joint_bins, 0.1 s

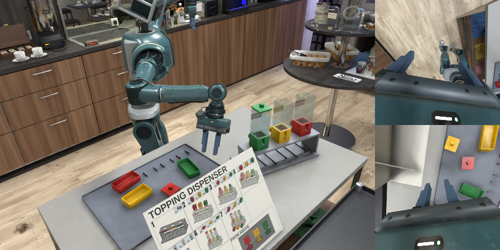R joints 94 102 -91 86 -112 100 105, 247 -702 207, -21 -31 -93, -84 54 1, 33. L joints 157 64 -117 115 -50 110 -128, 300 291 430, 0 0 -100, 0 -100 0, 110. Torso joints 492. Base. Camera 124 -1580 831, 5 86 -50, 99 -9 -6

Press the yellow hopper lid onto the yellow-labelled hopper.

124 131 122 118 133 122 140 76 128 128 128 128 128 128 128 255 128 128 128 128
